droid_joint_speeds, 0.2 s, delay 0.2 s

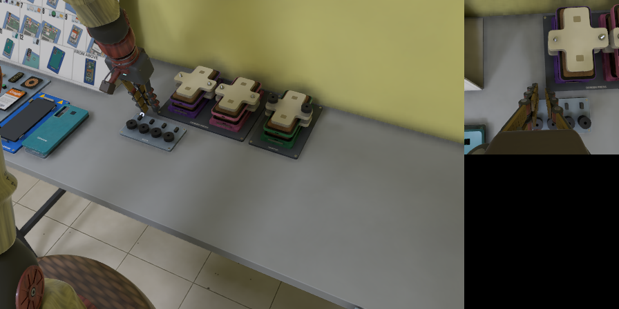R joints -32 28 24 93 -18 20 40, 596 316 34, 26 4 -96, 14 -99 0, 15. Torso joints 195. Base. Camera 23 -338 744, 56 39 -73, 56 -83 -2

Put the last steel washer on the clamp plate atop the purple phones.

[-0.01, -0.03, 0.02, 0.03, -0.01, -0.02, 0.02, 0.89, 0.000, 0.000, 0.000, 0.00]
